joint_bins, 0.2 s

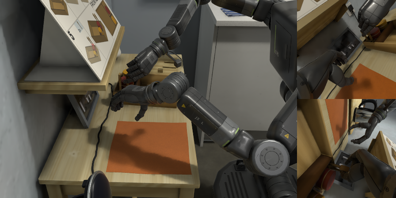R joints 116 23 -122 94 -155 22 -157, 659 -2 112, 82 -5 -57, 6 100 -1, 16, tips 15 25 125, 15 69 126, 6 43 71, -10 41 63, -21 39 56. L joints 52 34 -26 98 50 -63 0, 637 186 89, 30 -17 -94, -81 47 -34, 55, tips 15 -12 124, 21 -82 125, 4 -82 125, -12 -83 122, -27 -85 109. Torso joints 174. Base. Camera 542 985 641, 3 -85 -53, -100 -4 0

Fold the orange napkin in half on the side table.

130 129 128 133 128 131 129 41 128 128 128 128 128 128 128 128 128 128 128 128 128 128 129 128 128 128 128 128 127 129 147 128 128 128 128 128 128 128 128 128 128 128 128 128 128 128 128 128 128 128
